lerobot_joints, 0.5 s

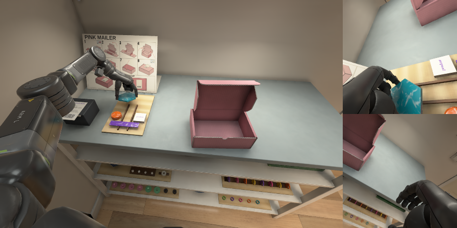R joints 76 94 -66 135 73 -60 37, 369 -327 1051, 8 2 -100, 98 18 8, 44, tips 15 17 124, 21 77 126, 4 76 125, -12 77 122, -27 79 109. L joints 80 49 -78 31 117 -79 -72, 555 475 926, -12 -2 -99, -62 78 6, 55, tips 14 3 125, 16 -90 126, 7 -44 65, -10 -41 58, -21 -41 52. Torso joints 318. Base. Head 23 44. Camera 79 32 1412, 65 28 -71, 38 -92 -1
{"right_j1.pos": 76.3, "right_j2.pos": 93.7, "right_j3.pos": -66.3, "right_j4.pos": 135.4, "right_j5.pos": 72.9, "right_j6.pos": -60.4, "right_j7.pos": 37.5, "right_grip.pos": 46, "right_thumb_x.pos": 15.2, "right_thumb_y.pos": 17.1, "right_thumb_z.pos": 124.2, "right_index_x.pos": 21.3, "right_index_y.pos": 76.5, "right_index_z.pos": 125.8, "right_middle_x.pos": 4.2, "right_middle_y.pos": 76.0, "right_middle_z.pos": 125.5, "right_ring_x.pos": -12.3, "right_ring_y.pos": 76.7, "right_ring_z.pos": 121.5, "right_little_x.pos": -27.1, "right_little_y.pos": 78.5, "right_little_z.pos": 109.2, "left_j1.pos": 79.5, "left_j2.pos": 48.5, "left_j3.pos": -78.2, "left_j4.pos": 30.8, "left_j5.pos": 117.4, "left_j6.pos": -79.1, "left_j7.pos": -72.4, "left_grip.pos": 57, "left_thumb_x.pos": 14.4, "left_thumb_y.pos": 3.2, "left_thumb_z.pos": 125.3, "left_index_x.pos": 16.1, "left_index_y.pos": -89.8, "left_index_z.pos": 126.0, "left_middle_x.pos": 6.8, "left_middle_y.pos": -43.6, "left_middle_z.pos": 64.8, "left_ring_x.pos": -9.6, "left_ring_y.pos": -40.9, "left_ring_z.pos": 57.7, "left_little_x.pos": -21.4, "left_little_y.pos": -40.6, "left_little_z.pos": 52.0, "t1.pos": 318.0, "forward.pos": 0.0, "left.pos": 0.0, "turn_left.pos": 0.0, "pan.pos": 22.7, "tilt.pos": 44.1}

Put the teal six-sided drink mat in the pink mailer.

{"right_j1.pos": 76.1, "right_j2.pos": 93.7, "right_j3.pos": -66.5, "right_j4.pos": 135.4, "right_j5.pos": 72.8, "right_j6.pos": -60.2, "right_j7.pos": 37.5, "right_grip.pos": 47, "right_thumb_x.pos": 15.0, "right_thumb_y.pos": 16.8, "right_thumb_z.pos": 124.3, "right_index_x.pos": 21.3, "right_index_y.pos": 76.5, "right_index_z.pos": 125.8, "right_middle_x.pos": 4.3, "right_middle_y.pos": 75.8, "right_middle_z.pos": 125.2, "right_ring_x.pos": -12.3, "right_ring_y.pos": 76.2, "right_ring_z.pos": 121.4, "right_little_x.pos": -27.2, "right_little_y.pos": 78.7, "right_little_z.pos": 109.2, "left_j1.pos": 82.0, "left_j2.pos": 58.9, "left_j3.pos": -83.0, "left_j4.pos": 54.5, "left_j5.pos": 116.9, "left_j6.pos": -69.5, "left_j7.pos": -54.4, "left_grip.pos": 42, "left_thumb_x.pos": 14.7, "left_thumb_y.pos": -16.1, "left_thumb_z.pos": 127.0, "left_index_x.pos": 16.9, "left_index_y.pos": -69.9, "left_index_z.pos": 125.8, "left_middle_x.pos": 6.7, "left_middle_y.pos": -44.6, "left_middle_z.pos": 62.4, "left_ring_x.pos": -10.5, "left_ring_y.pos": -42.0, "left_ring_z.pos": 56.4, "left_little_x.pos": -21.4, "left_little_y.pos": -41.6, "left_little_z.pos": 50.9, "t1.pos": 318.7, "forward.pos": 0.0, "left.pos": 0.0, "turn_left.pos": 0.0, "pan.pos": 22.7, "tilt.pos": 44.1}
